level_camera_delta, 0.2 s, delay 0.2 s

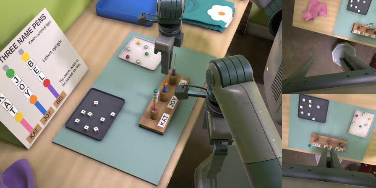R 85 901 863, 0 100 0, 37 0 93, 14. L 165 766 466, 0 100 0, 3 0 100, 128. Base. Camera 1098, 0 77 64, 100 0 0

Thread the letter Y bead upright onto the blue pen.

R499556500500500500496 L500500500 B500500500
